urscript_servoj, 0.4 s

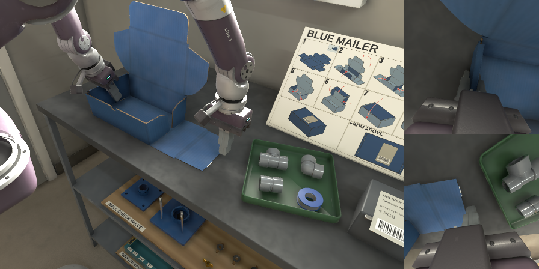R joints 14 51 19 78 -1 32 -14, 504 -302 43, -1 -1 -100, 1 -100 1, 0. L joints -10 45 25 99 20 -14 -9, 511 129 31, 42 1 -91, 2 -100 0, 13. Torso joints 795. Base. Camera 27 -558 505, 65 45 -62, 59 -80 4
servoj([0.2464, 0.8874, 0.3348, 1.3627, -0.0131, 0.5597, -0.2480]) # right
rq_move(255) # right
servoj([-0.1701, 0.7829, 0.4315, 1.7268, 0.3469, -0.2384, -0.1603]) # left
rq_move(220) # left
set_torso([0.795])
set_base([0.000, 0.000, 0.0000])

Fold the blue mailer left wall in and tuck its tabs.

servoj([0.2450, 0.9000, 0.3293, 1.3487, -0.0140, 0.5695, -0.2460]) # right
rq_move(254) # right
servoj([-0.1755, 0.8343, 0.4357, 1.6853, 0.3515, -0.2517, -0.1596]) # left
rq_move(228) # left
set_base([0.000, 0.000, 0.0001])
